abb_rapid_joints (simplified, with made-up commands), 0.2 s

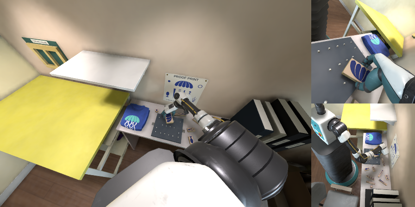R joints 2 39 81 75 -74 -78, 366 -392 57, 0 -1 -100, 42 91 -1, 51, tips 15 13 124, 24 79 125, 7 79 125, -10 43 56, -22 41 51. Torso joints 410. Base. Head -34 52. Camera 57 -48 806, 51 -35 -79, -57 -82 0
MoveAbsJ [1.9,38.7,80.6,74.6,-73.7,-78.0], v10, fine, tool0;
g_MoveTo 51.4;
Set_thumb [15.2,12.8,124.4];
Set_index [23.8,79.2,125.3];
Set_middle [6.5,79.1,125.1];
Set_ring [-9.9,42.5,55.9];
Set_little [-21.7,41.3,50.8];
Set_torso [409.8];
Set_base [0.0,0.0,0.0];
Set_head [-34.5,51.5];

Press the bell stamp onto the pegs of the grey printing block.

MoveAbsJ [5.6,37.5,76.9,74.2,-81.2,-87.6], v80, fine, tool0;
g_MoveTo 36.9;
Set_thumb [16.1,30.5,122.2];
Set_index [23.4,70.0,124.2];
Set_middle [6.0,69.8,123.2];
Set_ring [-10.2,41.9,56.0];
Set_little [-21.3,41.3,50.7];
Set_base [0.0,0.1,0.0];
Set_head [-34.3,51.5];
